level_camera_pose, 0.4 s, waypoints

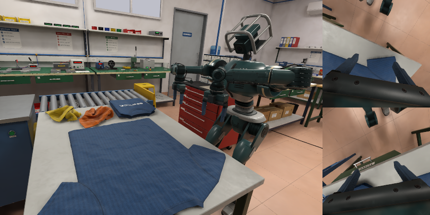R 137 349 1189, 0 100 0, 32 0 -95, 98. L 278 316 828, 0 100 0, 67 0 -74, 98. Base. Camera 1274, 2 33 94, 100 -6 0
R534587547500600500532500405098 L570579457500600500567500426098 B500500500

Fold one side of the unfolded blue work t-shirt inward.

R521592540500600501498501400088 L570585450500600500588500453088
